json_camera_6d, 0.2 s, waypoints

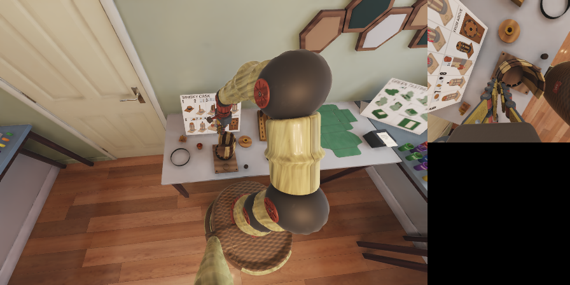R 47 -66 874, -1 48 88, 52 75 -41, 6. Base. Camera 946, 0 -50 -87
{"arm": {"position": [0.047, -0.066, 0.874], "rotation": [0.853, -0.454, 0.257, 0.521, 0.751, -0.406], "gripper": 0.006}, "base": [0.000, 0.000, 0.000]}

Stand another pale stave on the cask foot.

{"arm": {"position": [0.049, -0.045, 0.894], "rotation": [0.849, -0.454, 0.271, 0.528, 0.736, -0.424], "gripper": 0.000}, "base": [0.000, 0.000, 0.000]}
